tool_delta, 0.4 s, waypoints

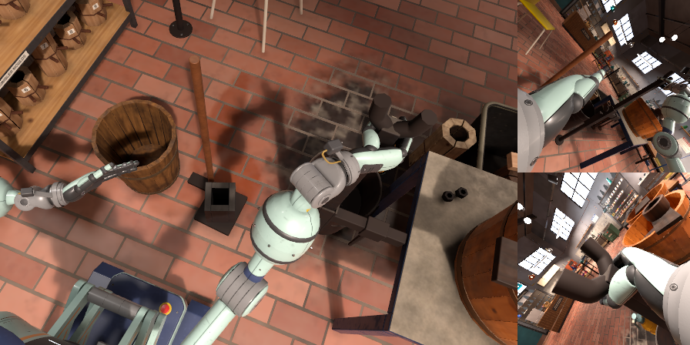R 302 596 373, 36 7 93, 93 4 -36, 20, tips 6 25 123, 17 64 124, 4 57 123, -12 60 122. L -306 920 312, 89 0 -45, -45 -3 -89, 28, tips 55 -104 75, 26 -140 101, 5 -154 102, -18 -145 97. Camera 1719, 6 92 39, 100 -7 0

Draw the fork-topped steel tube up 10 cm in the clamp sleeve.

R493495494500496498519t507489501i502511501m500517502r500515500 L502502499499500500501t500500500i501498497m500500500r500500500
